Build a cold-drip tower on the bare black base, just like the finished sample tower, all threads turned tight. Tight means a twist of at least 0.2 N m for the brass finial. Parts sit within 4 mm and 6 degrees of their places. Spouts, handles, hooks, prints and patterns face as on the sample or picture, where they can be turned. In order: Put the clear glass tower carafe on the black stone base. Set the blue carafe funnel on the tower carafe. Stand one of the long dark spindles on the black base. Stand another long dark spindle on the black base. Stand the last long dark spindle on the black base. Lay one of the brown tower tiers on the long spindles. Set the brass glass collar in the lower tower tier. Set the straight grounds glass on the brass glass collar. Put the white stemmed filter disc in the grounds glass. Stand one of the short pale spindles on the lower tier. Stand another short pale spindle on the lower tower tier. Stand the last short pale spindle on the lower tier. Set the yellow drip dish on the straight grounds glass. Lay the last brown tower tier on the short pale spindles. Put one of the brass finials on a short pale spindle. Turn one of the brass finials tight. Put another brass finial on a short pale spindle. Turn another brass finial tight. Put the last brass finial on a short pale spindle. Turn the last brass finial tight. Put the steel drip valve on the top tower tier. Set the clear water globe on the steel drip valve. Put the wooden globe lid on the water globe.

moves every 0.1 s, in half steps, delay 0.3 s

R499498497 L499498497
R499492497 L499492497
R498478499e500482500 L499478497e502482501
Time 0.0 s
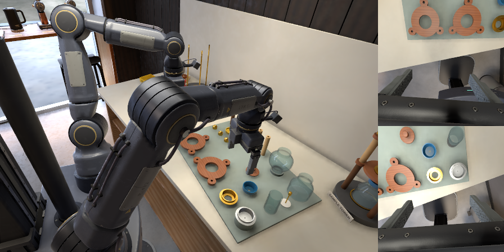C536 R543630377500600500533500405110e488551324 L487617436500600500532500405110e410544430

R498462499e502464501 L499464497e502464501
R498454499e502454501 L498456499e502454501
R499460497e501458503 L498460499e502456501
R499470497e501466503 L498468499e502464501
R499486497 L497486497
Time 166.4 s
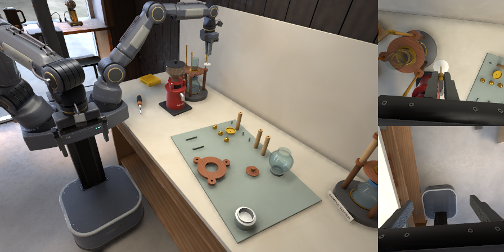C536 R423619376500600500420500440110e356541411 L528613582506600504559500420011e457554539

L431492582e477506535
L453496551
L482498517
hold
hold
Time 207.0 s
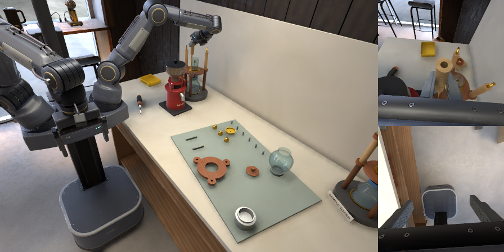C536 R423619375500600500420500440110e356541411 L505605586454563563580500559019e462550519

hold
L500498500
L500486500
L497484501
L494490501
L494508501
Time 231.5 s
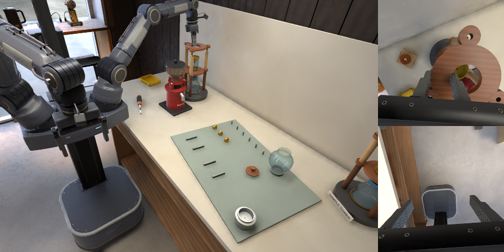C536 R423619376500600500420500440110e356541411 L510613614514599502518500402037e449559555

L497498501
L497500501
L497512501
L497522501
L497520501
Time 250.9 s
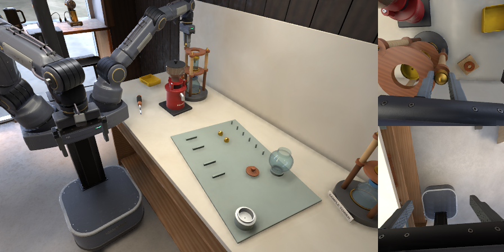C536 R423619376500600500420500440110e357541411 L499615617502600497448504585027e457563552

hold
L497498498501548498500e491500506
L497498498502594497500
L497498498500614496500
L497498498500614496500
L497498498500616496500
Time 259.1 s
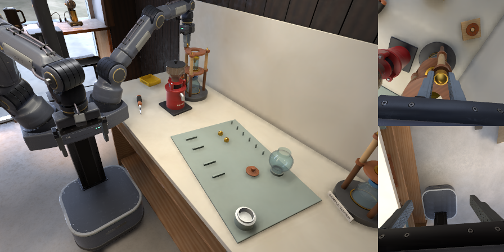C536 R423619376500600500420500440110e356541411 L498615616502600497568501573026e454562553

L496498500503616495500
L496498500503616495500
L497498501500616496500
L498498499500614496500
L498498499502616494500
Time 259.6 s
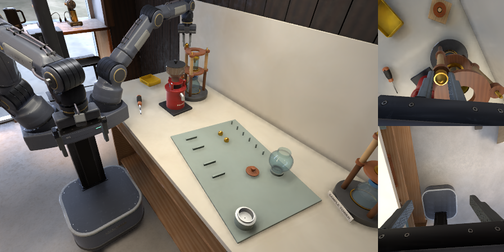C536 R424619376500600500420500440110e356541411 L498616616502600497597498477026e452561554

L498498499502614494500e486496510
L498498499500614496500
L496498500500616496500
L496498500500614496500
L497498498500616496500
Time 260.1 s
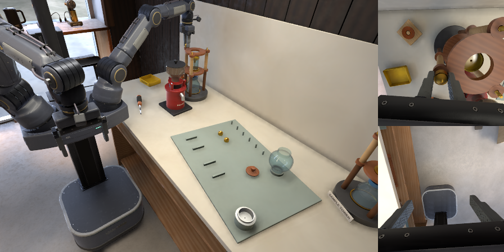C536 R423619376500600500420500440110e356541411 L498616616501600497529497404026e450561556

L497498498502614497500
L497498498503616495500
L497498498500614496500
L497498498500616496500
L497498498500616496500
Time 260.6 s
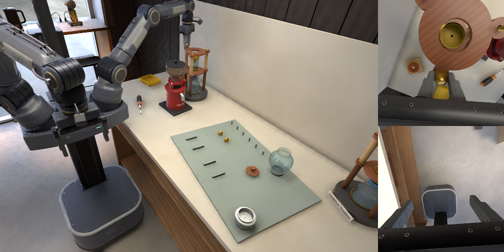C536 R423619376500600500420500440110e356541411 L498616616502600497432499426026e448561557

L497498498503606495510
L497498498502568497507
L497498498499526497500
L497498501
hold
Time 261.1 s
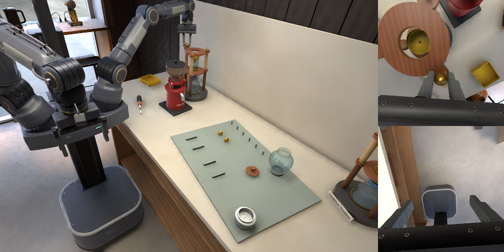C536 R423619376500600500420500440110e356541411 L498616616501600497400502509026e446561559

L497500501500498500500
hold
hold
hold
hold
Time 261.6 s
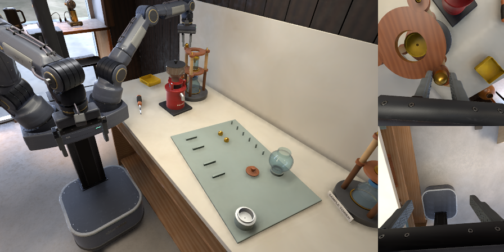C536 R423619376500600500420500440110e357541411 L498616616502600497401502511033e446561559

L497498501499456502500
L498498499499412502500
L498498499498394503500
L497498498498394503500
L497498501498392503500
L497498501498392503500
L497498501498394503500
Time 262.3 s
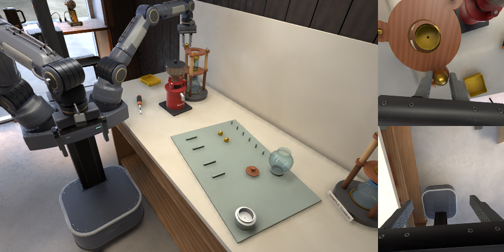C536 R423619376500600500420500440110e357541411 L498616616502600497411500454033e448561558

L496498500498392503500e504502500
L497498498498392503500
L496498500498394503500
L497498501498394503500
L497498501498394503500
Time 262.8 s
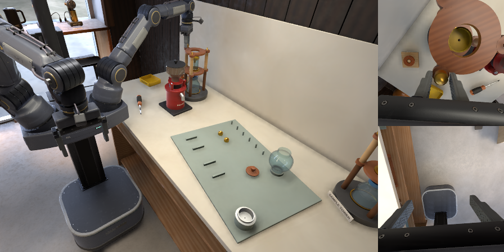C536 R423619376500600500420500440110e357541411 L498616616502600497490497401033e449561556

L497498501498392503500
L498498499498390503500
L497498501498392503500
L496498500498392503500
L496498500498394503500
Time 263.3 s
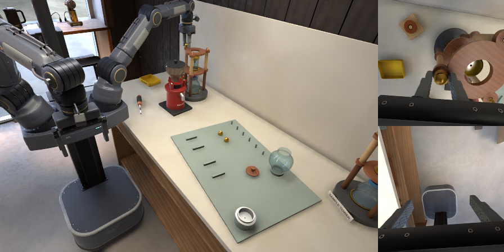C536 R423619376500600500420500440110e356541411 L498616616502600497577497436033e451561555

L497498501498394503500
L497498501498394503500
L497500501498394503500
L497500501498394503500
L498498499498390503500
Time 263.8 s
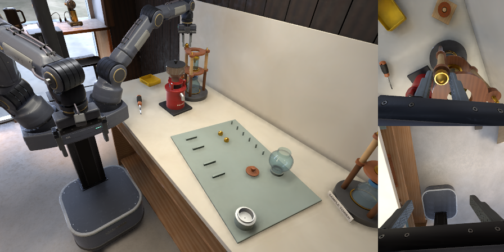C536 R423619376500600500420500440110e356541411 L498616616502600497596499529033e453562554

L497498498498392503500e501500498
L496498500498390503500
L497498501498392503500
L497498501498392503500
L498500499498394503500
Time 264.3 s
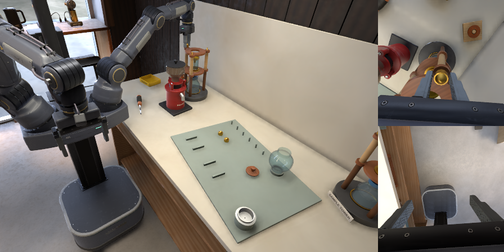C536 R424619376500600500420500440110e356541411 L498616616502600496530503595033e454562553

L496500500498400503500
L496498500499438502500
L497498501500476500500
hold
L497498501500500500467
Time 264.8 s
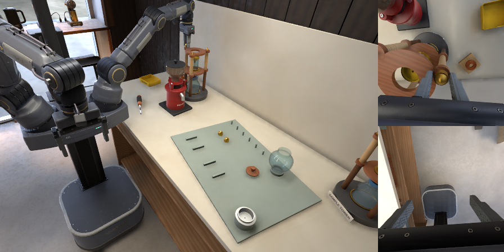C536 R423619376500600500420500440110e356541411 L498616616502600496441504581033e456563552

hold
hold
hold
hold
hold
hold
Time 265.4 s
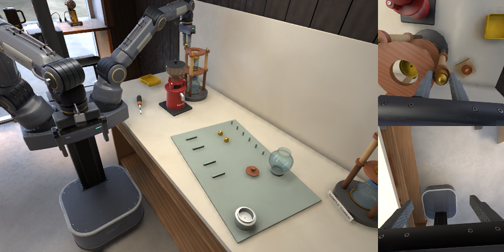C536 R423619376500600500420500440110e356541411 L498616616502600496437504578026e456563552

hold
L498500499501548498500
L498500499502594497500
L498500499500612496500
L496500500500612496500
L496500500500616496500
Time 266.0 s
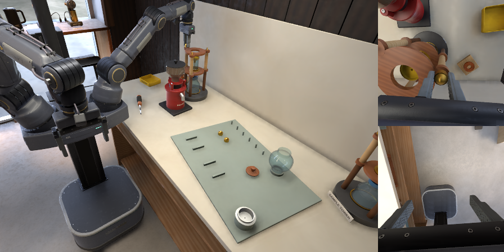C536 R423619376500600500420500440110e357541411 L498616616502600497466503594025e456562552

L496500500500616496500
L496498500500614496500
L496498500502614497500
L496498500503614495500
L496498500502614494500
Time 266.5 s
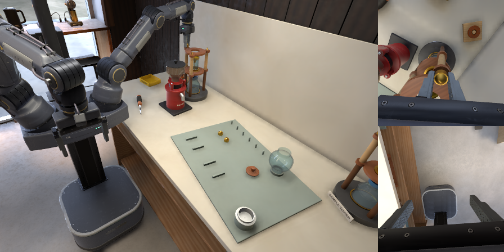C536 R424619376500600500420500440110e357541411 L498616616502600496564502577025e454562553

L496498500502614494500
L497498501502614494500
L497498501502616494500
L497498501502614494500e487498509
L498498499502616494500
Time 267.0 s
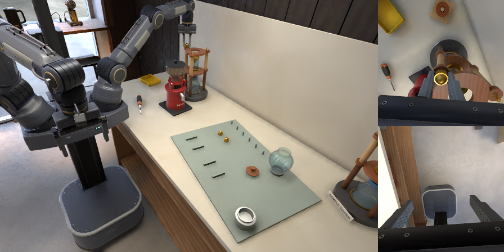C536 R424619376500600500420500440110e356541411 L498616616501600497599498483025e452562554

L498498499502616494500
L498498499502616494500
L498498499502614494500
L498498499500616496500
L497498498500614496500
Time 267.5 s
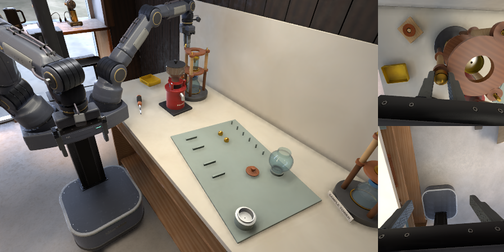C536 R423619376500600500420500440110e357541411 L498616616501600497536497407025e450561556

L497498498500614496500
L497498498500614496500
L497498498500616496500
L497498498500614496500
L497498498502616494500
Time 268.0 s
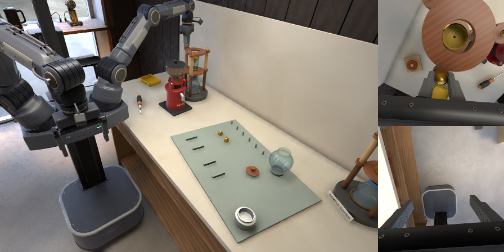C536 R424619376500600500420500440110e357541411 L498616616502600497436499423025e448561557

L497498498502608494510e488504511
L497498498502570497508
hold
L497498498499504497500
hold
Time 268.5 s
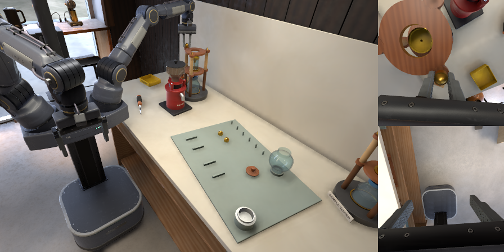C536 R423619376500600500420500440110e356541411 L498616616501600497400501503025e446561559

hold
L499500502500500500500
hold
hold
L496498500
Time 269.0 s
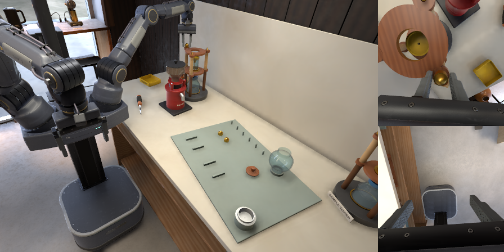C536 R423619376500600500420500440110e356541411 L498616616502600497400502505033e446561559

hold
L496498500500492500500
L497498501499456502500
L497498501498416503500
L498498499498398503500
L498498499498394503500
L498498499498392503500
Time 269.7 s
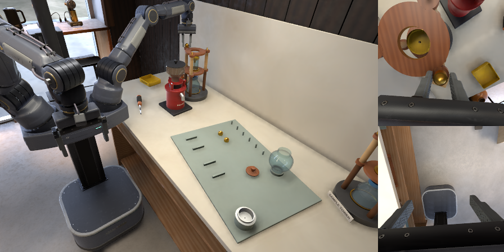C536 R423619376500600500420500440110e356541411 L498616616502600497401501484033e447562559

L496498500498394503500
L496498500498394503500
L497498501498394503500
L498498499498394503500
L498498499498392503500
